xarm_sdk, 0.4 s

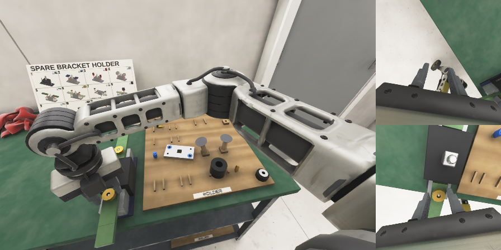R 342 102 898, 0 0 -100, 26 -97 0, 39. L 287 442 979, 0 0 -100, 53 -85 0, 44. Base. Head -20 40. Camera 120 -29 1260, 72 -26 -65, -34 -94 0
right.set_servo_cartesian([342.4, 102.2, 898.4, -179.8, -0.1, 15.2])
right.set_gripper_position(301)
left.set_servo_cartesian([287.2, 442.5, 978.8, 180.0, 0.2, 32.2])
left.set_gripper_position(337)
base.move(0.0, 0.0, 0.0)
head.move(-20.0, 40.2)

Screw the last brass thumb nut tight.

right.set_servo_cartesian([342.3, 102.1, 898.5, -179.9, 0.0, 65.5])
left.set_servo_cartesian([287.1, 442.6, 978.7, 180.0, 0.2, 32.2])
